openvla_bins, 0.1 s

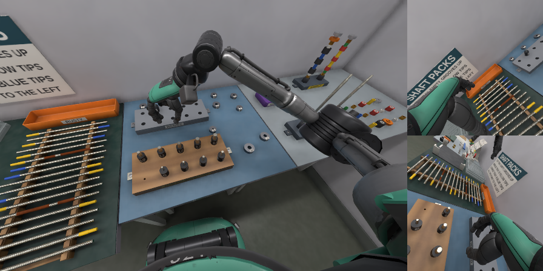R -108 -50 409, -6 57 82, -99 -14 3, 33, tips 15 23 125, 24 71 126, 7 71 126, -10 41 63, -21 39 57. L -444 -43 226, -4 59 81, 18 80 -57, 96, tips 15 12 123, 21 -106 124, 4 -106 125, -13 -107 122, -28 -104 102. Camera 420, 4 -59 -81

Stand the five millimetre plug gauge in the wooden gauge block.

118 116 136 127 129 128 88 128 128 128 128 128 128 128 128 128 128 128 129 128 128 129 128 128 128 128 128 128 255 128 128 128 128 128 128 128 128 128 128 128 128 128 128 128
